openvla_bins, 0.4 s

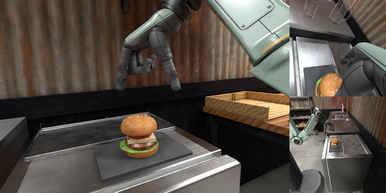R 3 -29 379, 5 99 16, -94 -1 34, 83, tips 19 -14 147, 20 125 148, 8 53 90, -13 49 80. Camera 240, -4 -99 -16

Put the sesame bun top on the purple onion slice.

done
